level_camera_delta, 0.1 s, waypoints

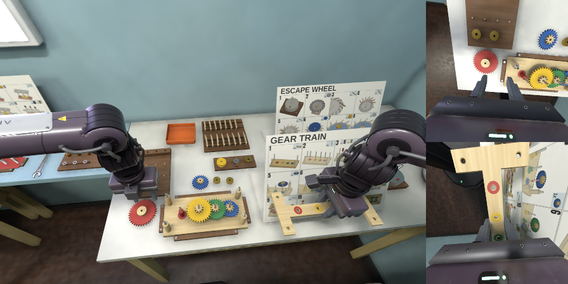R 305 524 218, 0 100 0, -10 0 99, 29. L -198 538 257, 0 100 1, 99 0 10, 43. Base. Head -6 49. Camera 667, 0 75 66, 100 0 0

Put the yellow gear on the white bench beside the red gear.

R502501501500500500490 L637504495499500500500 B500501500 E497499
